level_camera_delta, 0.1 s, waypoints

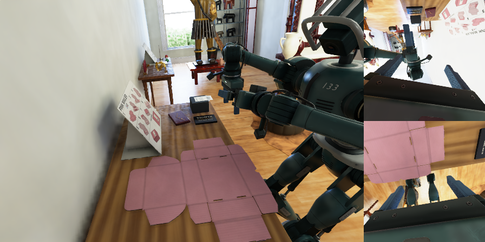R 176 369 800, 0 100 0, -16 0 99, 110. L 161 261 631, -25 19 95, -93 -33 -18, 110. Base. Camera 1379, -4 47 88, 100 8 0

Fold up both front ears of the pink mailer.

R500501500 L535586468441542541500 B500500500
